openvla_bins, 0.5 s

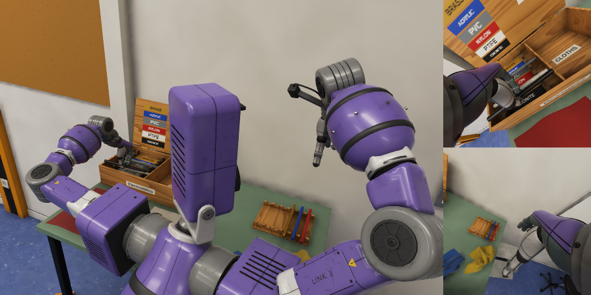R 244 11 733, -7 89 45, 54 -35 77, 96, tips 15 -12 123, 21 106 124, 4 106 125, -13 107 122. L -403 73 1281, -10 93 36, -43 28 -85, 6, tips 15 -36 124, 21 -58 125, 4 -57 126, -12 -55 122. Base. Camera 787, 6 -89 -46

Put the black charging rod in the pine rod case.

128 128 128 128 128 128 255 128 128 128 128 128 128 128 128 128 128 128 128 128 133 131 129 129 130 0 128 128 128 128 128 128 128 128 128 128 129 127 128 128 128
